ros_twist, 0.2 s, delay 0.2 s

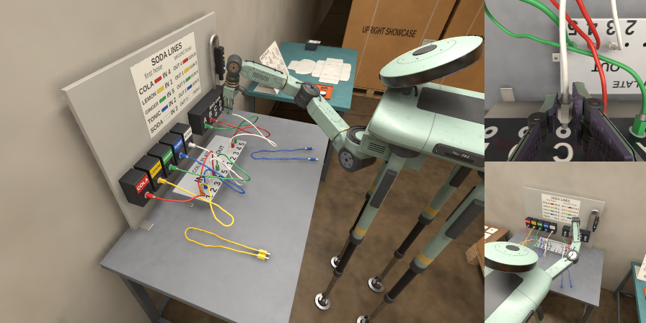R 869 0 226, 14 3 -99, -21 98 0, 17. Base. Camera 170 938 915, 41 -62 -66, -84 -55 -1

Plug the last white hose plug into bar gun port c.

twist: {linear: {x: 0.010, y: -0.001, z: -0.014}, angular: {x: 0.00, y: 0.00, z: 0.00}}
gripper: {position: 0.000}
cmd_vel: {linear: {x: 0.000, y: 0.000}, angular: {z: 0.00}}
